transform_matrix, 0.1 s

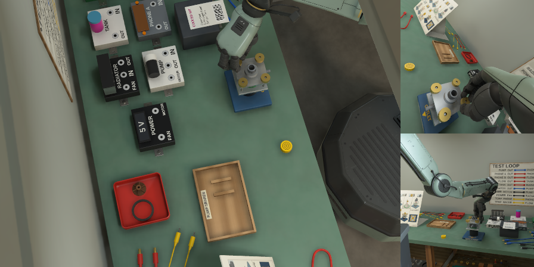R 543 -391 134, -1 1 -100, 97 26 -1, 12, tips 19 40 148, 32 71 150, 8 72 149, -14 51 68. Base. Camera 1047 186 1591, -20 -29 -94, -84 54 1
matrix: -0.262 0.965 -0.007 0.543 0.965 0.262 0.007 -0.391 0.009 -0.005 -1.000 0.134; gripper: 0.012; thumb: 0.019 0.040 0.148; index: 0.032 0.071 0.150; middle: 0.008 0.072 0.149; ring: -0.014 0.051 0.068
base: 0.000 0.000 0.000

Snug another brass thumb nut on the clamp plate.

matrix: -0.073 0.997 -0.003 0.543 0.997 0.073 -0.004 -0.391 -0.004 -0.004 -1.000 0.134; gripper: 0.000; thumb: 0.024 0.074 0.133; index: 0.028 0.053 0.143; middle: 0.008 0.057 0.142
